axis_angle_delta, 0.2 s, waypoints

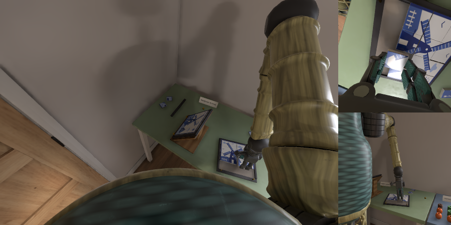R 367 -489 59, -5 -12 -99, 92 -40 0, 49. Camera 126 -10 883, 63 -8 -77, -12 -99 0

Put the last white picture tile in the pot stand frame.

position: 0.0 0.1 -0.5; gripper: 4.3
